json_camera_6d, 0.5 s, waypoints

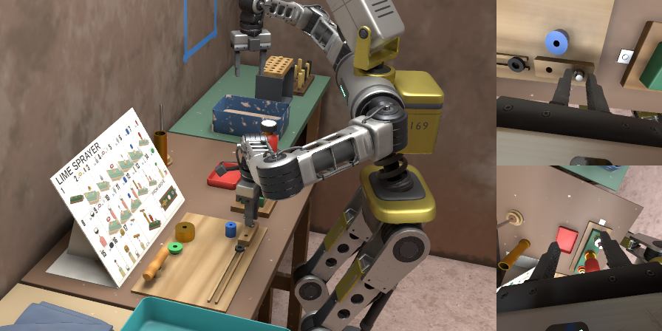R 3 -281 2079, -4 88 47, 96 -10 26, 64. L 8 136 1811, -3 88 47, 38 -42 82, 23. Base. Camera 1021, 4 -88 -47
{"right": {"position": [0.003, -0.281, 2.079], "rotation": [-0.272, -0.461, 0.845, 0.962, -0.097, 0.257], "gripper": 0.064}, "left": {"position": [0.008, 0.136, 1.811], "rotation": [-0.925, -0.204, 0.321, 0.380, -0.422, 0.823], "gripper": 0.023}, "base": [0.000, 0.000, 0.000]}

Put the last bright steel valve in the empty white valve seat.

{"right": {"position": [0.004, -0.281, 2.080], "rotation": [-0.272, -0.461, 0.845, 0.962, -0.097, 0.257], "gripper": 0.064}, "left": {"position": [0.008, 0.141, 1.814], "rotation": [-0.924, -0.207, 0.321, 0.380, -0.423, 0.823], "gripper": 0.008}, "base": [0.000, 0.000, 0.000]}
